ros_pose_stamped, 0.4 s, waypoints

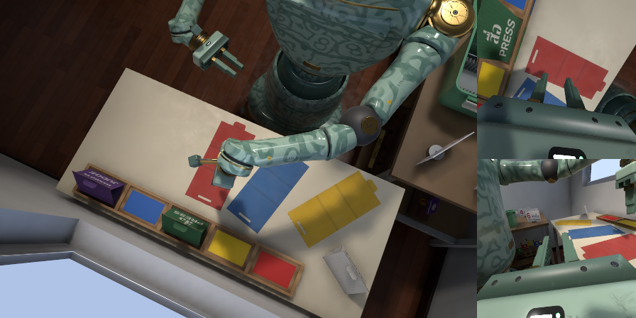R 307 -197 131, 26 97 0, 96 -26 10, 22. L 600 -115 131, 5 -25 -97, -98 -20 0, 33. Base. Camera 750 9 1062, -21 -9 -97, -41 91 0
right_pose: {position: {x: 0.3071, y: -0.1969, z: 0.1313}, orientation: {x: -0.539, y: -0.457, z: -0.583, w: 0.401}}
right_gripper: {position: 0.0222}
left_pose: {position: {x: 0.5996, y: -0.1145, z: 0.1307}, orientation: {x: 0.768, y: -0.628, z: 0.101, w: 0.081}}
left_gripper: {position: 0.0327}
base: {forward: 0.0000, left: 0.0000, turn_left: 0.000}

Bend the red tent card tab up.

right_pose: {position: {x: 0.2989, y: -0.1966, z: 0.1182}, orientation: {x: -0.544, y: -0.456, z: -0.597, w: 0.374}}
right_gripper: {position: 0.0238}
left_pose: {position: {x: 0.6016, y: -0.1219, z: 0.0615}, orientation: {x: 0.754, y: -0.619, z: 0.167, w: 0.141}}
left_gripper: {position: 0.0800}
